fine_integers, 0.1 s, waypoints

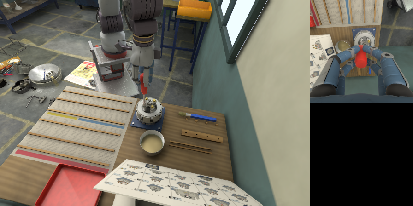R 844 -18 257, 1 1 -100, -80 60 0, 6, tips 19 -11 147, 18 11 147, -18 11 147, -18 -12 146. Camera 1223 -175 626, -56 31 -77, 43 90 5
84366,-1835,25697,-13970,28052,41,595,1868,-1099,14658,1842,1096,14694,-1842,1114,14689,-1842,-1224,14646

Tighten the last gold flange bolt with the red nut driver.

84378,-1864,25666,-13961,28056,41,27,1868,-607,14411,1842,281,14296,-1842,336,14292,-1842,-490,14346
